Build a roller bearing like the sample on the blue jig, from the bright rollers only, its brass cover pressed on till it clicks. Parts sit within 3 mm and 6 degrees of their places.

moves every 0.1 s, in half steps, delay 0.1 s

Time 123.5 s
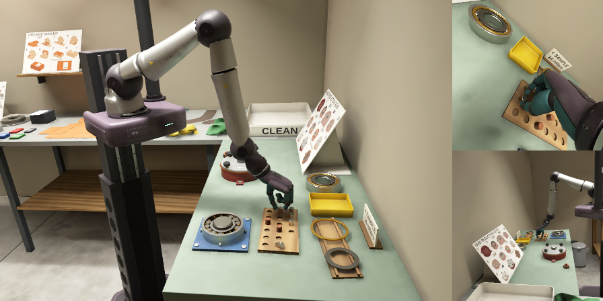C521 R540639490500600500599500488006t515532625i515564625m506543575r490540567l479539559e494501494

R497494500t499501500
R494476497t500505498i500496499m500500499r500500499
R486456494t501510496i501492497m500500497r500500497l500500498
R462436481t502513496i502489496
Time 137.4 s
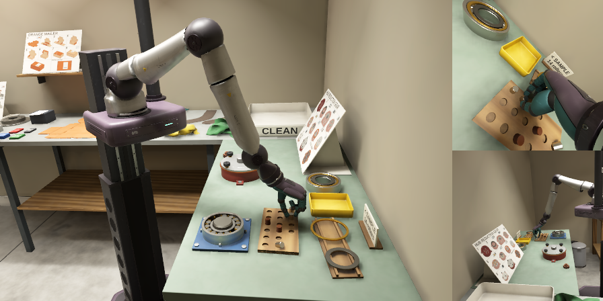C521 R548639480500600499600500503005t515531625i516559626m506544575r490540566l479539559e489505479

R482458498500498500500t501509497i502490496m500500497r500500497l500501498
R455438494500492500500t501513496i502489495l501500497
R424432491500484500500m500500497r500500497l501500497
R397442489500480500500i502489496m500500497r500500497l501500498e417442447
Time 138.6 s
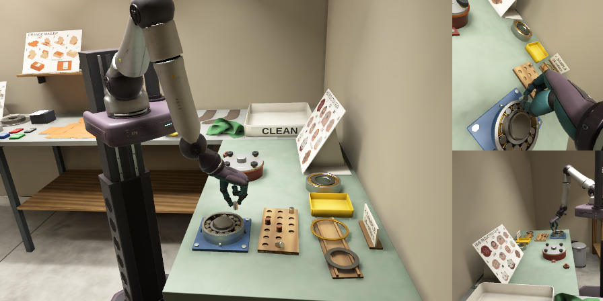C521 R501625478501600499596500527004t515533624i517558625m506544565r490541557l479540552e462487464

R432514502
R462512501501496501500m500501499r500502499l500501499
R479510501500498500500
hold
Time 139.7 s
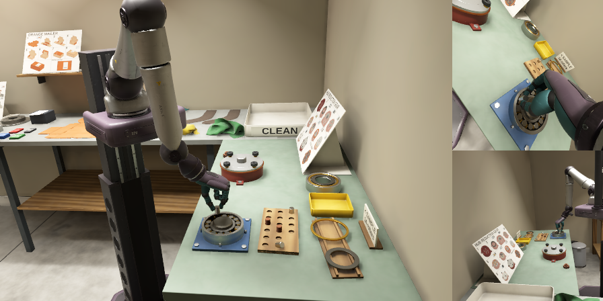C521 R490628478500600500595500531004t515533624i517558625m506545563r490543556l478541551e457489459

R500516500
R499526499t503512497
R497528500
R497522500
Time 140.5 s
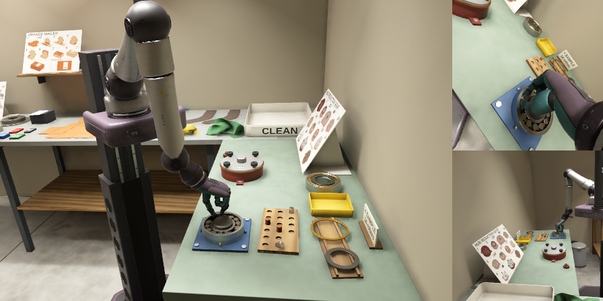C521 R490634477500600500595500531004t516533624i517558625m506545563r490543556l478541551e459495457

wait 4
R499500501
hold
hold
Rt500506498i500494498
Rt500501500i500500501
Rt500498500i500502500
Rt500496500i500504500
Rt500494500i499508499m500500502r500499502l500499501
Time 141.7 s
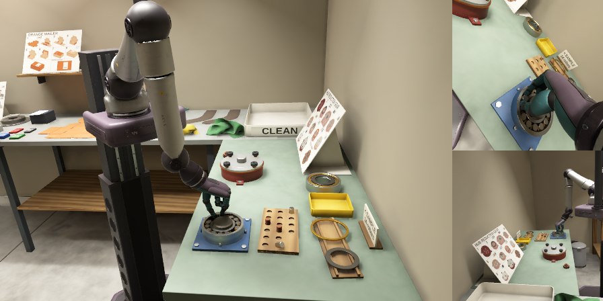C521 R490634477500600500595500531006t516531625i517559626m506545563r490543556l478541551e460495457

Rt500494500i499509500m500497504r500496504l501498505
Rt500495500i499508500m500500505r500499505l500499504
Rt500496500i498506500m500498505r500499503l500499503
R501488504t500496500i498506500m500500507r500501504l501499504
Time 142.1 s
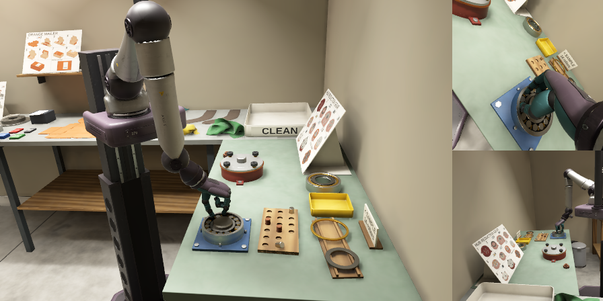C521 R490634477500600500595500531012t515527624i516565625m506543566r490541560l478540554e460495457

R508470506t501502500i500501500m500500506r500499505l501499505
R534452509500504500500t501508499i501495499m500501502r500500503l501500502
R566448513500508500500t501513498i502489498m500500497r500500498l500501498
R597456519500512500500i501490498l501500497
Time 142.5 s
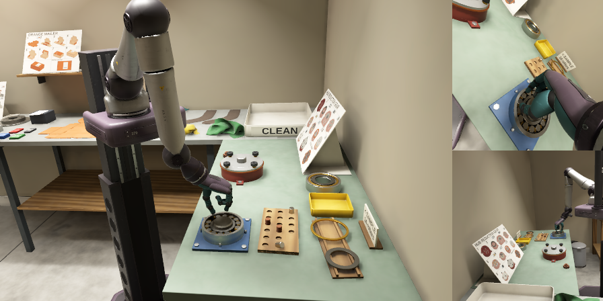C521 R492630478500600500595500530012t515528624i515568624m506543573r490540565l479539559e459491459

R617474522500512500500t499496501i499504501m500500503r500499502l500500502
R624492524500514500500t499491502i499506502m500500502r500499503l500500502
R627504524500514500500i499506502m500500502r500500502l500500502
R626514525499514499500m500501502r500500501l500500501
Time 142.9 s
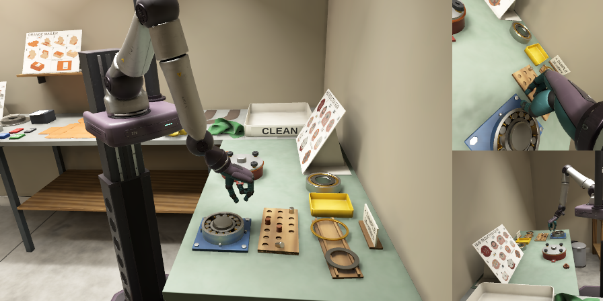C521 R511625481500600500597500524008t515531624i515565624m507543573r490540565l479539559e466487467

R626520525500514497500r500500501
R620528525500514497500
R614534522499512499500
R596536518499510499500
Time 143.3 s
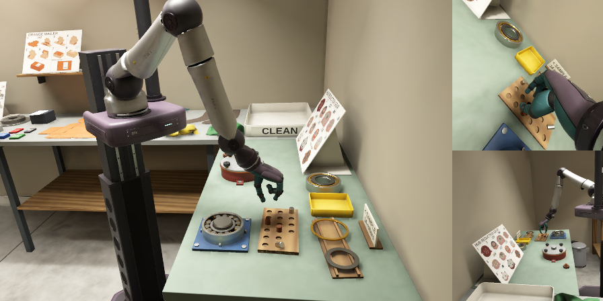C521 R533628486500600500599500515013t515527624i515567625m507544574r490540566l478539559e478493474

R572532513499508499500
R544526508
R521518504
R507510501500502500500
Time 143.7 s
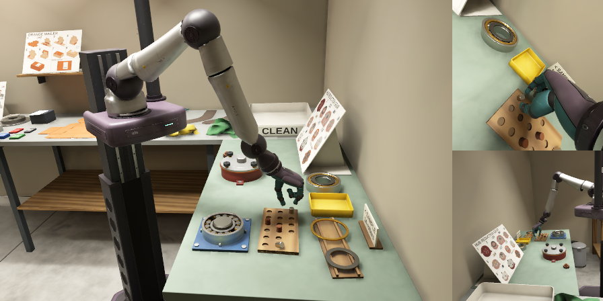C521 R548634489500600500599500510013t515527624i515567625m507544574r490540566l478539560e487501480

R500504500
hold
hold
R497498500
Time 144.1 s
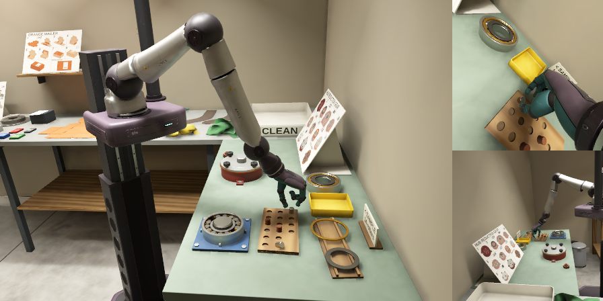C521 R549636489500600500600500509013t515527624i515567625m507544574r490540566l478539560e489502481

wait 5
R497496500
hold
hold
hold
R499514499t500505500i500495500
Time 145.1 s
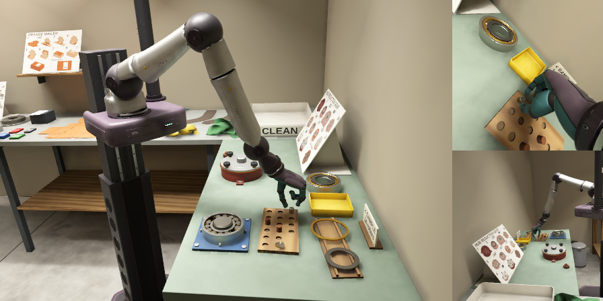C521 R549636489500600500600500509013t515527624i515567625m507544574r490540566l478539560e489502481

R499526496
R499526496t500505500i500495500
Rt500505500i500495500
Ri500495500
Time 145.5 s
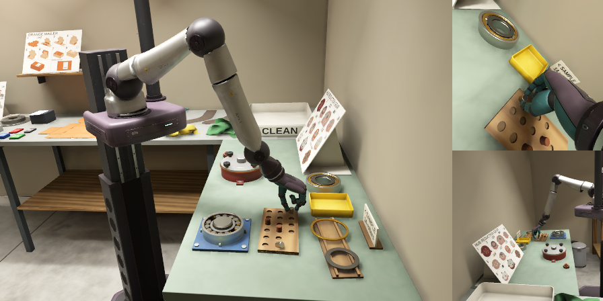C521 R549639488500600500600500509006t515532624i515562625m507544575r490540566l478539560e490505480

R496494501t500499500
R493478499500498500500t501504498i501496498m500500499
R486456494500494500500t501509497i501492497m500500497r500501498l501501498
R463436480500486500500t502514496i502490496r500500497
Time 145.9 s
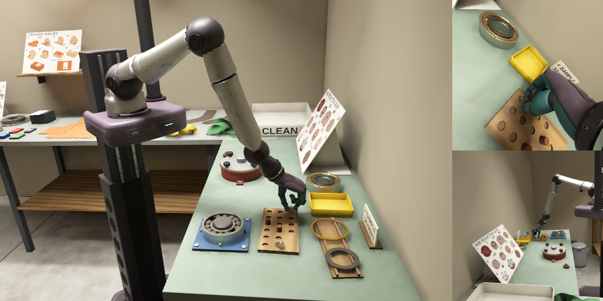C521 R549638488500600500600500510004t515532624i516559625m507544574r490540566l479539559e489505480

R438430465500478500500t501512497m500500497r500500497l501500497e401458407
R427444457500472500500m500500497r500500497l500500498e380480386
R428462458501472499500m500500497r500500497l500500498e364516370
R434476464500474500500m500500497r500500497l500500498e336562353
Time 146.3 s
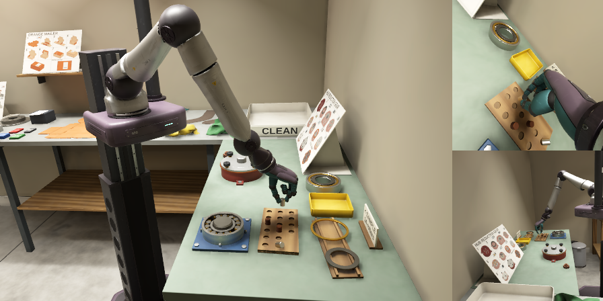C521 R539627482500600500597501523003t515534624i516559625m507544570r490540562l479540556e475497468

R433482460500474500500e299612344
R426482450499472499500m500500497r500500497l500501498e281640365
R414484444501466499500e285646403
R404488442501460499500m500500497r500501498l500501498e305636444
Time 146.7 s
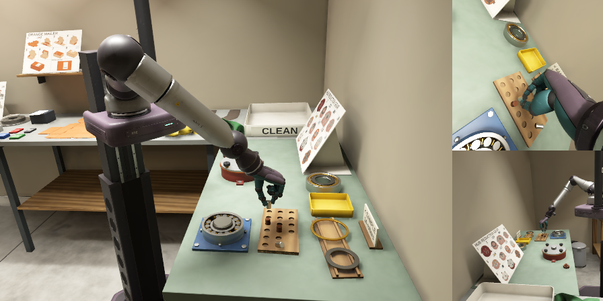C521 R527625475499600499592501538003t515534624i516560625m507544567r491540559l479540554e445511443

R399496440501458499500
R397504438501458499500m500500497r499501499l500501498
R404512442501460499500
R426518455500468500500
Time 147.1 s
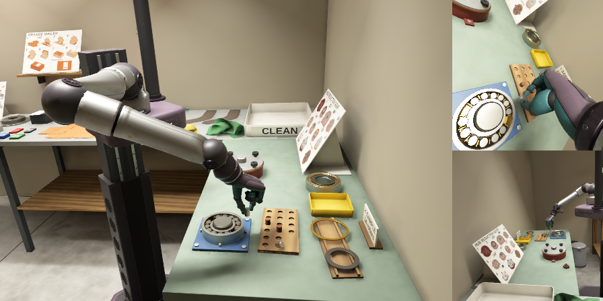C521 R510624464500600500581500559003t515534624i516560625m507544563r490541557l478541552e414532435

R448520470500478500500m500501500r500502499
R470518484499488501500
R486512494
R494506500
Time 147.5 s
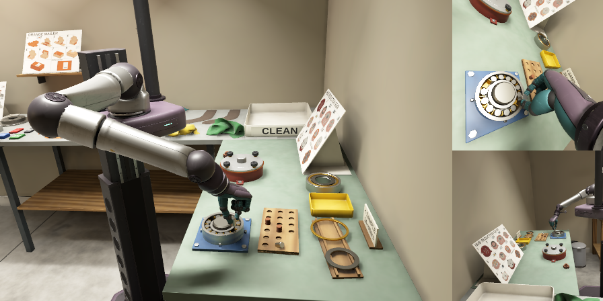C521 R502627458501600500572500569003t515534624i516560625m507545563r490543556l478542551e404540437

hold
R499500501
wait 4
R500500503
hold
hold
hold
R501502499
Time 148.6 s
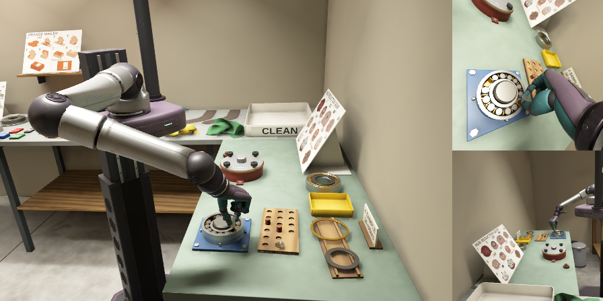C521 R502628458500600500572500569003t515534624i516560625m507545563r490543556l478542551e404540437

R504506496e506516500
R504516496
R501524499
R500524500
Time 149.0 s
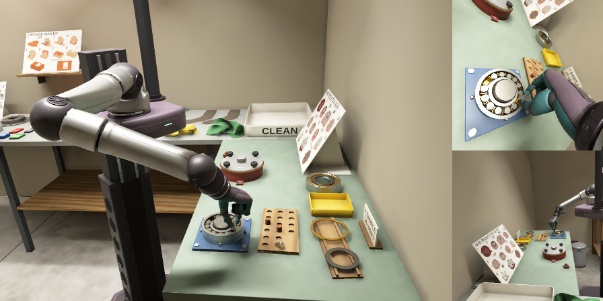C521 R502630458500600500572500569003t515534624i516560625m507545563r490543556l478542551e404542437

R499518501
hold
hold
Rt501508498i501492498
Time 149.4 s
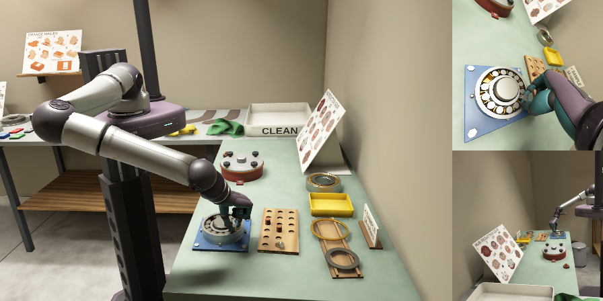C521 R502633457500600500572500569003t515534624i516560625m507545563r490543556l478542551e405544437

Rt500503499i500497499
Rt500499500i500501500
Rt500496500i500503500
Rt500494500i500505500
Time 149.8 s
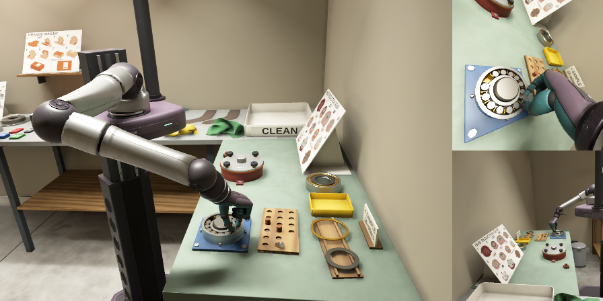C521 R502633458500600499572500569004t515534624i516561625m507545563r490543556l478542551e405544437

Rt500492500i499507500m500498503r500498503l500498504
Rt500491501i499508500m500499503r500498506l500499503
Rt500492501i498508501m499498508r500500505l501498506
R500498500t500494501i499506501m499499507r500500503
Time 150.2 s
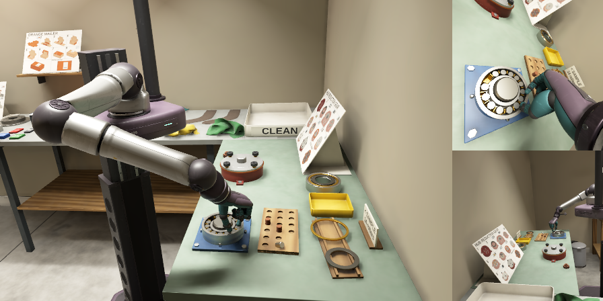C521 R502633458500600500572500569013t515528624i515567625m507544566r490541560l478540554e405544437

R510486496503500503500t500495501m500500503r500500502l500500503
R524474490508502506500t501498500m500501504r500499504l500500503
R555470479514508511500t501507499i501495499m500501502r500499503l500500502
R581476465522512517500t501512498i502489498m500501500r500500499l501500499
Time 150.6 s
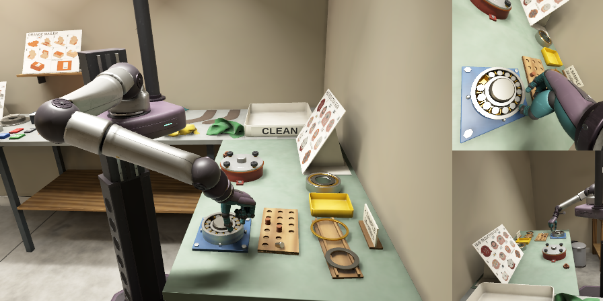C521 R505630456498600502573500569019t515523624i515571626m506543572r490541564l478539559e407543436

R604492457527514521500t500502500i500497500m500500501r500500501l501500500e624536498
R609506454528516523500t500503499i500496499m499500500r499500500l500500499
R604520457527516521500t499495501i499503501m500500502r500500502l500500501
R594528461524514519500r500500501l500500501
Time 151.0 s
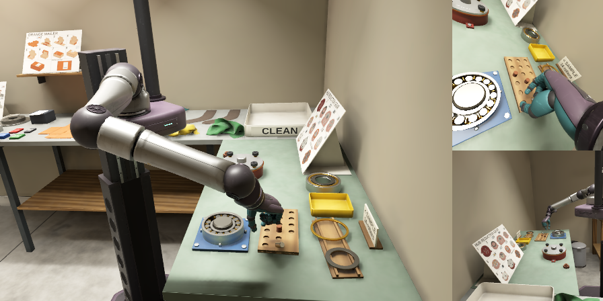C521 R522629450486597519578499562009t516530623i516564625m506543573r490540565l479539559e426548436

R570530471518510513500
R545528481513506510500
R521520487506504506500
R509514494
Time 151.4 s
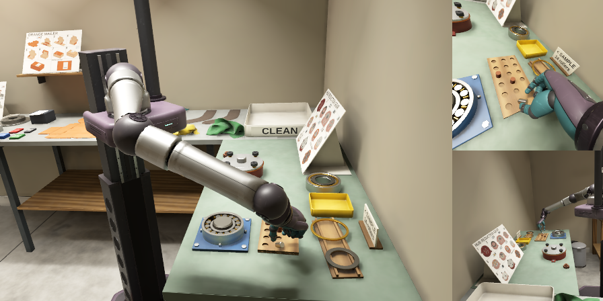C521 R534634445479593530582500558014t515526624i515567626m506544574r490540566l479539560e446555441

hold
hold
hold
hold
R499510499
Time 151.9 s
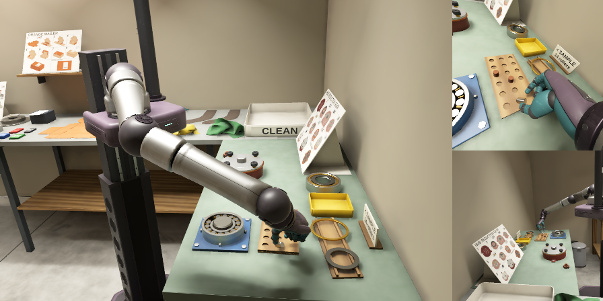C521 R534636445479593531582500557014t515526624i515567626m506544574r490540566l479539560e449556443

R499520499
R499528499
R499526499
R499516499
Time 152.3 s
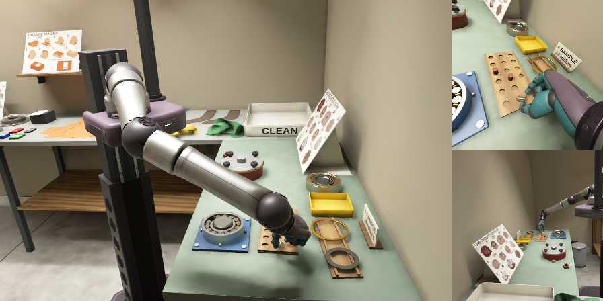C521 R535639444479593531582500557014t515526624i515567626m506544574r490540566l479539560e450558444

R497508500
hold
hold
Rt500506500i500495500
hold
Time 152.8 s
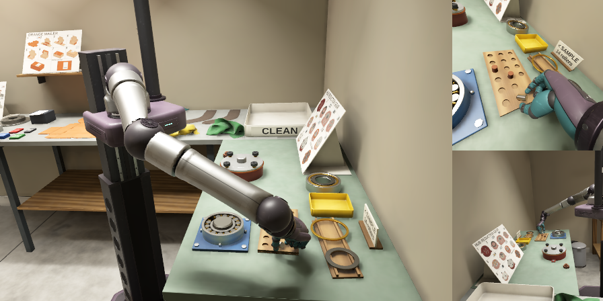C521 R535641444479593531582500557014t515526624i515567626m506544574r490540566l479539560e451560444

Rt500506500i500494500
Rt500505500i500493500
R496490501t500505500i501493500
R497480503496500499500t500506500i501492500
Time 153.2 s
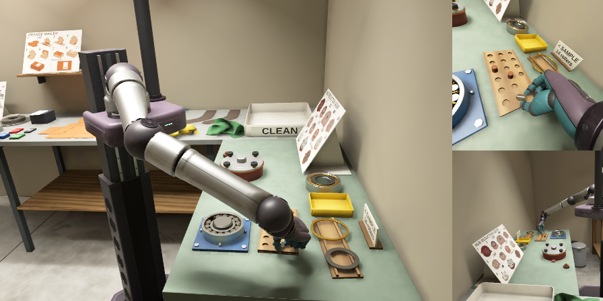C521 R535641444479593531582500557005t515532625i515561626m506544574r490540566l479539560e451560444

R499474504489500491500t500504499i501495498
R500474508480500486500t501508497i501491496m500500498r500500499l500500499e451474478
R500480514472500480500m500500497r500500497l501500497e442472475
R501484518466500477500t501507498i501494498m500500497e441470477
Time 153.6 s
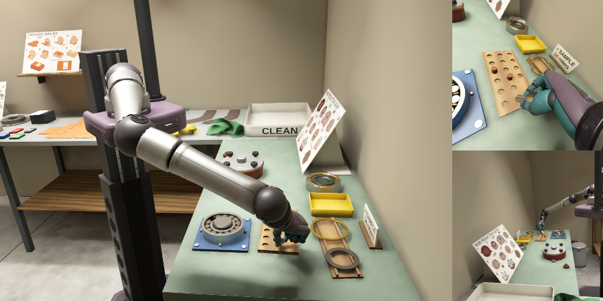C521 R535637445484596524582500557004t515533625i516559626m506544573r490540565l479539559e447556442

R503488517463500474500m500500497r500500497l501500497
R503492517461500474500m500500497r500500497
R503494517461500474500m500500497l500501498
R501496518462500473500
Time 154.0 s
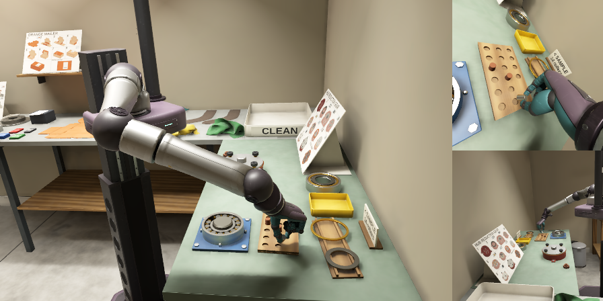C521 R536636447498600501582501557004t515533625i516559626m507544569r490540561l479539555e437550438

R503498517462500473500m500500498r500501499l500501499
R503500517462500473500
R503500514469500477500
R501500513475500483500
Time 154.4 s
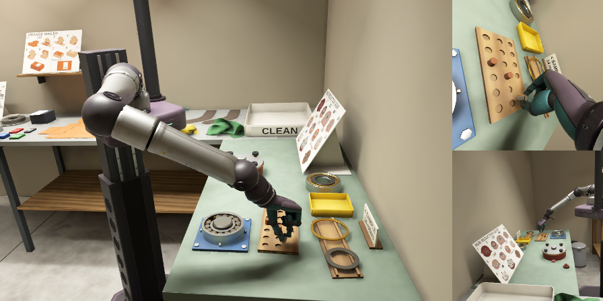C521 R537636448514597478582501557004t515533625i516559626m507544567r490541560l479540554e434541436

R501504516480500486500
R500504517483498489500t501507498
R501504518480498486500t501508498i501492498r500501499l500500499e662368585
R503500511475500480500t501510497i501491497m500500498r500501498e670392605
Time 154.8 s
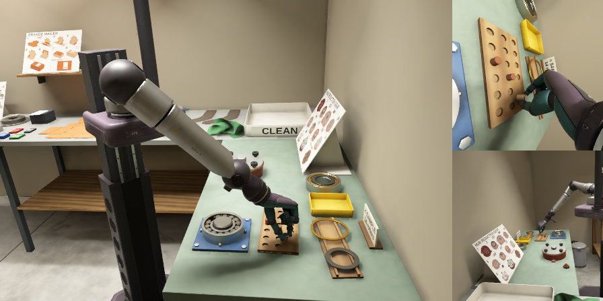C521 R538637451522592468582500557004t515533625i516559626m507544567r490541560l479541554e445524440

R504500501471502478500t501511497i501490497m500500497l500501498
R501504496475502483500t502512496i502489496r499501498
R499508496482502490500t502513496i502488496m500501498r499501498l500501498
R496512499t501509497i501491497
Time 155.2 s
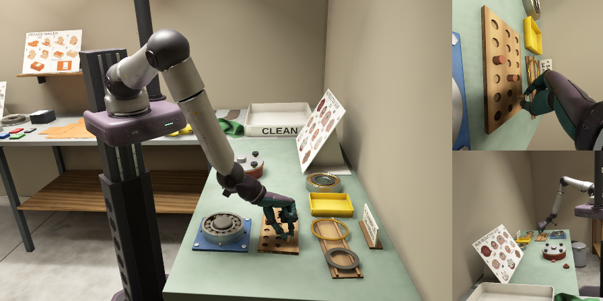C521 R539637451532583455582499557003t516533624i516559626m507544564r490543558l478541552e469510455

R497510500t500506499i501494499l501500500
Rm500499502r500499501l501499501
Rt501507498i501494498r500499502l501499502
Rt501508497i501492497
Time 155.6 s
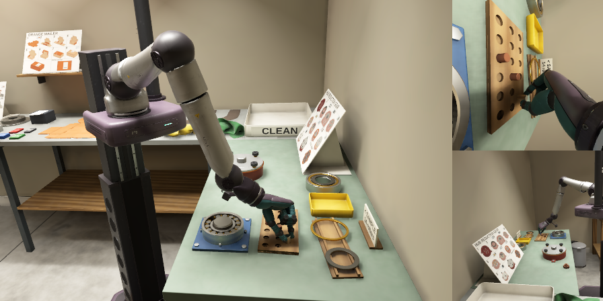C521 R539638451533581452582500557004t515533625i516559626m507544565r490542557l479541552e472511457

Rt501509497i501491497m500500499r500501500l500501500
Rt502510497i502490497r500501498l500501499
R497500503t502512497i502489497m500501498
Ri502489496l500500499
Rt501506498i501494498
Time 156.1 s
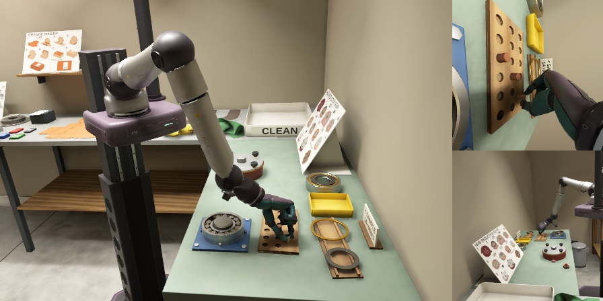C521 R539639451533581452582500557003t515534624i516559626m507545564r490543557l478542552e472511457

Rt500499500i499500500m500499501r500500501l500500501
Rt500497500i500502500
Rt500496500i499504500
Rt500494500i499508500m500500502r500500502l501499502
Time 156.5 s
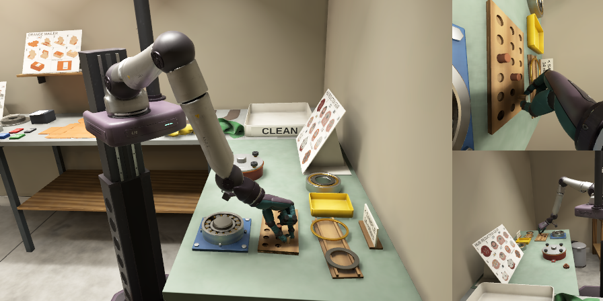C521 R539639451533582452582500557006t515531624i516560626m507544564r490543558l478542553e472511457

Rt500496500i499507500m500500504l501498503
Ri500504500r500497504l500500503
Rr500498504l500499504
Ri500499500m499500502r500500503l501499504
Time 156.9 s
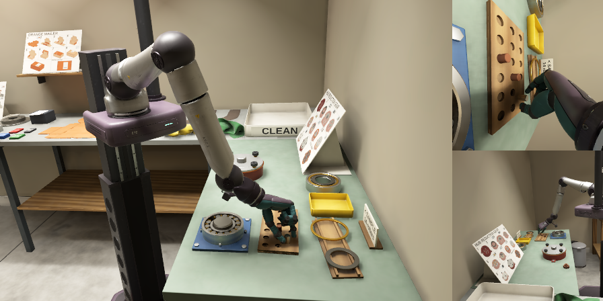C521 R539639451533582452582500557014t515527624i515568626m507544568r490541561l478541556e472511457

Rr500500502
R499498501504498501500m500500502r500500502
R500498500508496506500m500500502
R500498500515496510500m500500502r500500502
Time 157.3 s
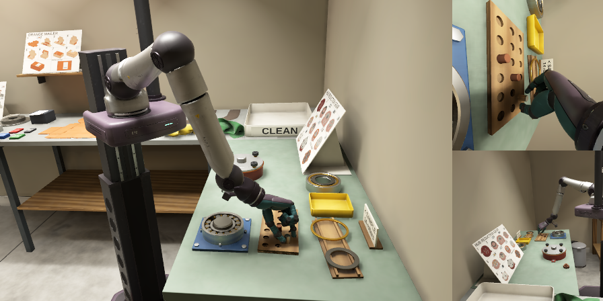C521 R539639451533582454582500557014t515526624i515567626m506544570r490541565l479539559e472511457

R499496499518494516500m500500502
R497494500521494516500m500500502e433524451
R499494493518494513500m500500502e444524460
R500494492517496511500m500500502e472514480
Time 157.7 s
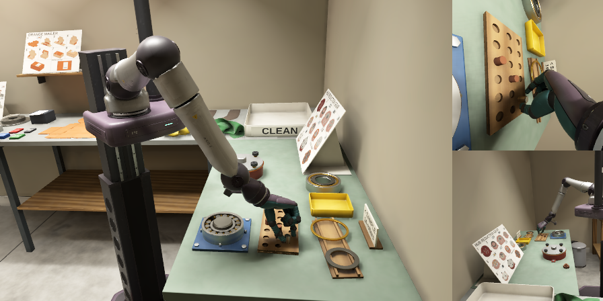C521 R539639451526590465580500561014t515526624i515567626m506543573r490540566l479539559e461514449

R499498493515496513500e514496509
R497500497517496514500
R499498499520494517500
R501494499525492520500
